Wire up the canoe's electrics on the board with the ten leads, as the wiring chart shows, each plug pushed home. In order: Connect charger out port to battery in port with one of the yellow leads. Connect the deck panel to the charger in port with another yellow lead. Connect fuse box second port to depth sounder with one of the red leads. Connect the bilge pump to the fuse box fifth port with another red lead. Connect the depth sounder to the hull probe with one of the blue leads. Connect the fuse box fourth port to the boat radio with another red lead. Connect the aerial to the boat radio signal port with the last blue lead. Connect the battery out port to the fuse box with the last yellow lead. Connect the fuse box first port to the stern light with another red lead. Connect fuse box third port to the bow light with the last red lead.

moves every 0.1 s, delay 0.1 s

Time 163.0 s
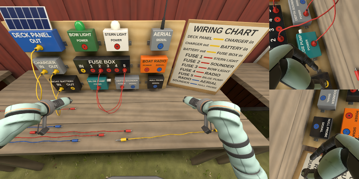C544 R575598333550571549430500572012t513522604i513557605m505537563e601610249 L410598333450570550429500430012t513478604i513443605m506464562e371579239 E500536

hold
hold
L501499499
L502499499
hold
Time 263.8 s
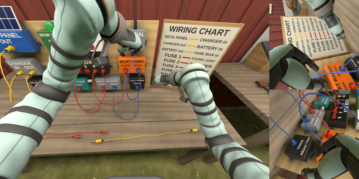C544 R537579351522573565405500532011t513523605i513556605m506537562e585599282 L494534337477574563406500466011t513477604i513444606m505463562e434552309 E500536

R535512487500509499500 L476528487500492500500e464508490
R532511488500509499500 L472535493500493501500e469527488
R531510489501508499500 L470539498500493501500e472538485
R530510489501507500500 L470540500500492501500e474543482
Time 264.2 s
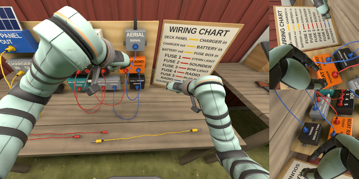C544 R553585346531572561411501545011t513523605i513556605m506537562e592604271 L484546331469573561411500454011t513477604i513444606m505463562e419554306 E500536

R530509489500508500500 L470540499500492501500e476545478
R530509489500508499500 L470540499500493501500e477547473
R530510489500508499500 L470540499501493501500e478547468
R530510489501508499500 L470540499501493501500e479544463
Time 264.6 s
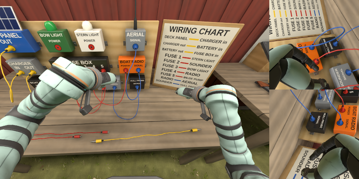C544 R566590341538572558416501555011t513523605i513556605m506537562e597608261 L469564332462573557416500445011t513477604i513444606m505463562e408573296 E500536

R530509488501507500500 L471540499501493501500e484545459
R530509488500507500500 L470540500501492501500e484539455
R530510489500508500500 L471540500501493501500e480528455
R527509490501507499500 L474535499501494501500e479516460
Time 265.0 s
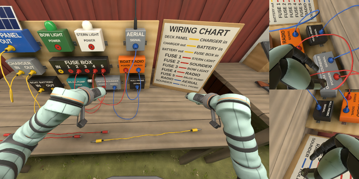C544 R579594336545571554423500564011t513523605i513556605m506537562e601610250 L455583332456572554423500436011t513477604i513444606m505463562e400591279 E500536

R522507492501506499500 L478529499501495501500e482509467
R516504494500504500500 L484520500501496501500
R511503496500503500500 L491513499500497500500
R507502497 L497506499
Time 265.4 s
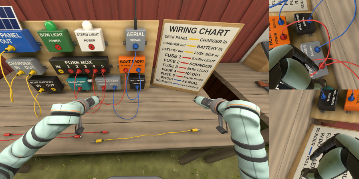C544 R589597332549571550428500570011t513523605i513556605m506537562e602611243 L445596332451571551428500431011t513477604i513444606m505463562e393596264 E500536

hold
hold
L501498499
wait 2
R500499500
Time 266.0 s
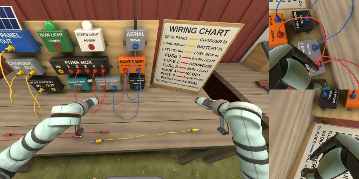C544 R590598332551570550430500571011t513523605i513556605m506537562e602612241 L444598332450571550429500430011t513477604i513444606m505463562e392597263 E500536

hold
R501500499
hold
hold
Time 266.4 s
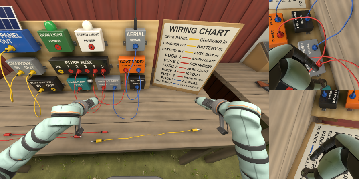C544 R590598332551570550430500571011t513523605i513556605m506537562e602612241 L444598332450571550429500430011t513477604i513444606m505463562e392597263 E500536

hold
B496500500
B486499500
B472498501
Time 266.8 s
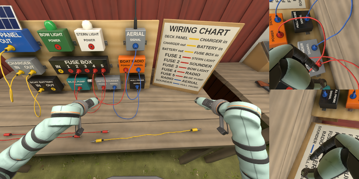C544 R590598332551571550430501571011t513523605i513556605m506537562e602612241 L444598332451571550429500430011t513477604i513444606m505463562e392597262 E500536

B459497501
B449496501
B443496501
B442496502
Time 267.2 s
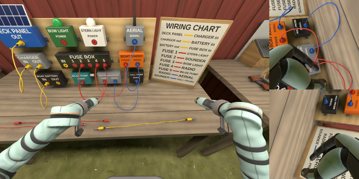C544 R590598331551570550430500571011t513523605i513556605m506537562e602612244 L444598332451571550429500430011t513477604i513444606m505463562e391597265 E500536

B445496502
B452496501
B462497500
B475498500
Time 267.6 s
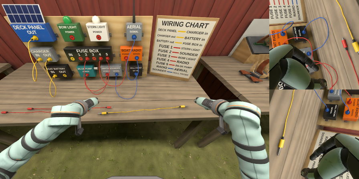C544 R589598333551570550430500571011t513523605i513556605m506537562e601612245 L443598333450571550429500430011t513477604i513444606m505463562e391597266 E500536

hold
hold
hold
hold
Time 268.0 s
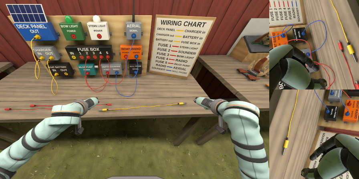C544 R589598333551571550430501571011t513523605i513556605m506537562e601612242 L443598333450571550429500430011t513477604i513444606m505463562e391596263 E500536

hold
hold
hold
hold
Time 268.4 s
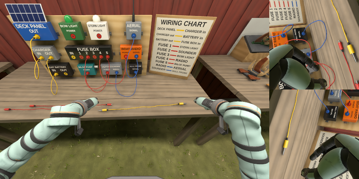C544 R589598332551570550430500571011t513523605i513556605m506537562e601612242 L443598332451571550429500430011t513477604i513444606m505463562e391597263 E500536

hold
hold
R500501501500501500500t500498500i500501500 L502500500500498500500t500502500i499498500
R499504503500503500500 L503503501500495500500
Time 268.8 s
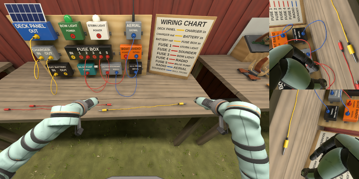C544 R589598332551571550430500571011t513522605i513556605m506537562e601612242 L443598332450571550429500429011t513477604i513444606m505463562e391597262 E500536

R498507508500506500500 L504507504500492500500
R497511512500509500500 L506511507500488500500
R496515515500511500500 L507514509500485501500
R496517516501512500500 L508516510500483501500
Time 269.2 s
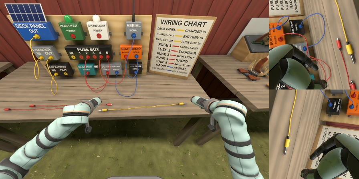C544 R588603337556571544438501578014t513521605i513557605m506537562e597614245 L445603335444571542440500420014t512479604i512443606m505463563e397601265 E500536

R496517517501513500500 L509516510501482500500
R495517517500513500500 L509516509501482500500
R495517517500512500500 L508517509500483500500
R495517518501512500500 L508517510500483500500
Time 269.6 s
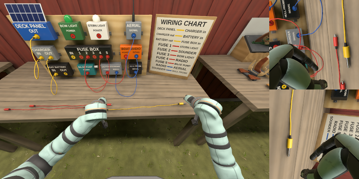C544 R586611344563571532454501589014t513521605i513557605m506537562e588617250 L448611339434571525464500407014t512479604i512443606m505463563e412609268 E500536

R495517518500513501500 L509516511500482501500
R495517517500513501500 L509517510500483501500
R495517517501512500500 L508517510501483500500
R495516516501511500500 L507516509501484500500e525498510
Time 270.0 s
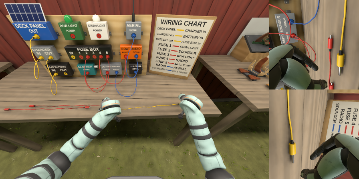C544 R584619352568571519472500596014t513521605i513557605m506537562e579617256 L451619343429571506491499400014t512479604i512443606m505463563e427612271 E500536

R497516514500510500500 L506516507500486500500e520496510
R497516510500508500500 L505515506500489500500e516497508
R498515506500505500500 L503515504501493500500
R500515503500503500500 L502514501501497500500
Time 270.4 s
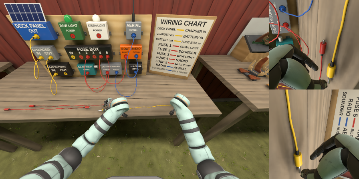C544 R582627358570571510486500599014t513521605i513557605m506537562e573616262 L453627346429570492511500401014t512479604i512443606m505463563e437611273 E500536

R501512501 L501512500
R500510499 L501510499
R501507498 L501507499500500500500
R501504499 L501503499
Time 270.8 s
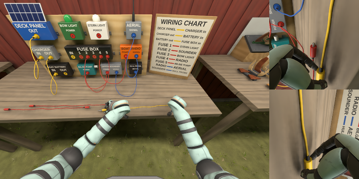C544 R582632358570570508488500599014t513521605i513557605m506537562e572616262 L453632347429570491512500401014t512479604i512443606m505463563e437612273 E500536

R501502499 L501500499
Rt500501500
Rt501501500 Lt501500500
Li501500499
R501500499t501504500i500499501 Lt501497500i501505499
R501499500t501506500i500497500 L501498499t501495500i501506500
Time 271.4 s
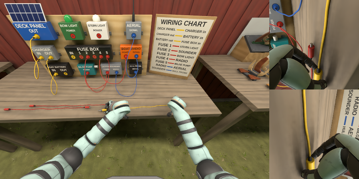C544 R582633359570570509488500599014t512521605i513557605m506537562e572617262 L453633347430570491513500401014t512479604i512442605m505463563e437612274 E500536

R501497501500500500500i500496500 L501496499i500504500
Rt500505500i500494500 Lt500496500i500504500
Rt500505500 Lt500496500i500505500
Rt500505500i500495500 Lt500496500
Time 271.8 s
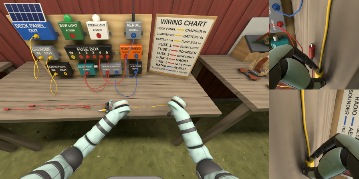C544 R582633359571570508488500599006t513526605i513554605m506537562e572616262 L453633347430570491513500401007t513475604i513447605m505463563e437612273 E500536

Rt501505498i501495498 Lt500497499i500503499
Rt501511496i502489496m500499498 Lt501491497i502509497m500500498
R500498499t502516493i503484493m500500497 Lt501485495i502514494m500500497
R500495499500499500500i503485494 L501495499500501500500t501485495i502515494
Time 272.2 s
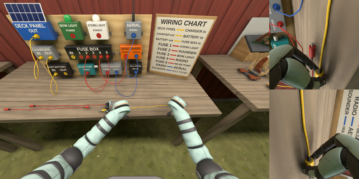C544 R582633359571570508488500599004t513528605i513552605m506537562e572616262 L453633347430570491513500401005t513473604i513449605m505463562e437612273 E500536

R499492498500497500500t502516494i503485494m500500497 L502491499500503500500t502484495i503516494m500500497
R497486498500495500500 L504486499500505500500i503515494
R495481497500494501500m500500497 L505481498500508500500m500500497
R491477495500491501500 L505476497500511500500t501484494
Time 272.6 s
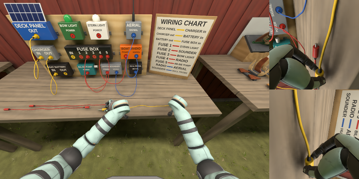C544 R581629358570570511484500599003t513528604i515551605m506537558e573616262 L454629347429571494508500400004t513473604i514450605m505463559e436612273 E500536

R486473492500489500500 L503473495500512500500e486495503
R480472487500487500500m500500498 L499473493499514500500m500500498
R474472483499486501500 L497473491499516500500
R470472481499486501500e501501500 L494473489499517500500
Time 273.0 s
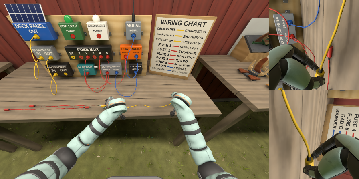C544 R574619356567571523468500595003t513528604i515551605m506537556e573617261 L455619346430571507489499401004t512472604i514450605m506463556e430611273 E500536

R467472479499485501500m500501498e505499503 L492473487499517499500t504485495m500500498
R466473478499484501500e500499504 L492473487500517499500
R466472478499484501500e500496507 L492473487500517500500
R466472478499484501500e495496510 L491473487499517500500
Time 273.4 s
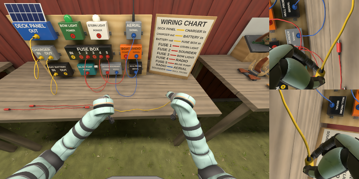C544 R560607348559572536447501585003t513528604i515551605m506538553e573617260 L452608341435572525463499407004t513472604i514450605m506463554e419609272 E500536

R466472478499485501500e494495513 L492473488499517499500
R466472479499485501500e494493516 L491473488499517499500
R466472479499484501500e496490520 L491473488499518500500
R466472478499484501500t503516495e496488523 L491473488499518500500
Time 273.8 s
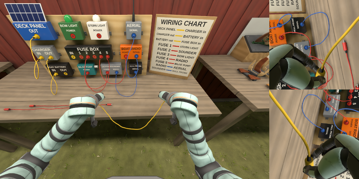C544 R544595339549573549428501570003t513528604i515551605m506538553e571615265 L448596337445573541440499420004t513472604i514450605m506463554e407605270 E500536

R467472479499485501500e492486524 L492474488499517499500
R470475481499486501500e493484524 L492476489500515499500
R475479484499488501500e493486521 L493480491500513500500
R482484488499492501500e494489516 L496485493499509500500
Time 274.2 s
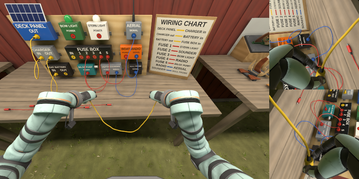C544 R529584331536573558414501552003t514528604i515551605m506538553e569610275 L444586332458573553421499439004t513472604i514450605m506463554e396598268 E500536

R489489492499495500500e497491512 L499489495500506500500
R496494496500497500500 L500494497500503500500
hold
L501498499
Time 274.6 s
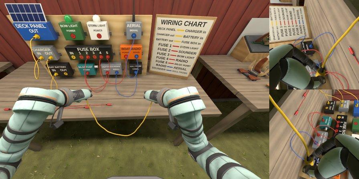C544 R523580327530574560410501544003t514528604i515551605m506538553e567606279 L443582331463574557415498447004t513472604i514450605m506463554e392595267 E500536

hold
hold
Rt504516494
R501498498
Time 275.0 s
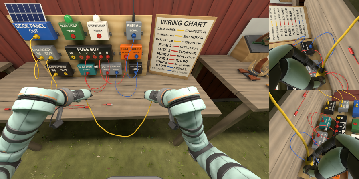C544 R523580328530574561410501543003t514528604i515551605m506538553e567606279 L443582331463574557415498447004t513472604i514450605m506463554e392594267 E500536

L501498500
hold
Lt503484494m500499499
hold
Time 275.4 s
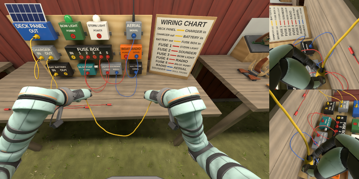C544 R523580327530574561410501543003t516528604i515551605m506538553e567606279 L443582331463574557415498447004t513472604i514450605m506463554e392594267 E500536

Rt500516494
B501502500
B502507500
R500498499 B505515500
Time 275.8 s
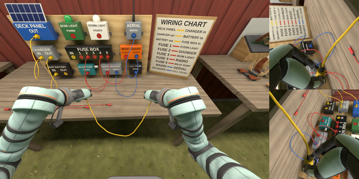C544 R523580327530574561410501543003t516528604i515551605m506538553e567606280 L443581331463574557415498447004t514472604i514450605m506462553e392594267 E500536

B508524500
B511532501
B513539501
B515544500
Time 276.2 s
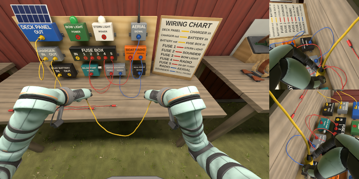C544 R523579328530574561410501543003t515528604i515551605m506538553e568606282 L443581332463574557415499447004t514472604i514450605m506462553e393595269 E500536

B517549500
R497497497500500500500 B519555500
B520560500
B521562500
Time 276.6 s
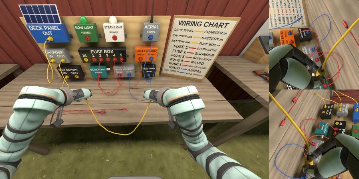C544 R522580328530574560410501543003t515528604i515551605m506538553e566606280 L442581331463574557415498447004t514472604i514450605m506462553e391595267 E500536

B522564501
R501499500 B522566501
B522566500
B522564500
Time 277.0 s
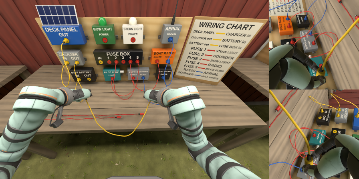C544 R522579328530574560410501543003t515528604i515551605m506538553e566606280 L442581331463574557415498447004t514472604i514450605m506462553e391595267 E500536

B522562500
B520560500
B519556501
B517551501
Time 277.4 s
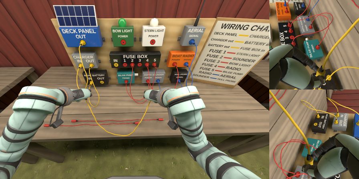C544 R523579328530574560410501543003t515528604i515551605m506538553e567606280 L443582331463574557415498447004t514472604i514450605m506462553e392594267 E500536

B515544500
B513538500
B511532500
B508524500
